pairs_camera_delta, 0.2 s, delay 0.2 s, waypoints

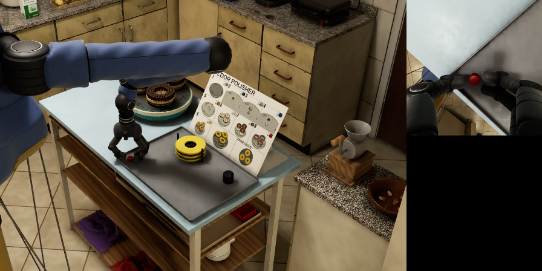R -297 88 2234, -1 81 58, 100 4 -4, 26, tips 0 -25 159, 15 23 161, -15 24 160. Base. Camera 1393, 1 -81 -58

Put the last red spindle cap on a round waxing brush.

position x=+0 y=+0 z=+0 rotation rx=-0.4 ry=+0.1 rz=-0.1 grip=-10 thumb thumb_x=+0 thumb_y=+5 thumb_z=+0 index index_x=+0 index_y=-6 index_z=+0 middle middle_x=+0 middle_y=-5 middle_z=+0 | base forward=+0 left=+0 turn_left=+0.0
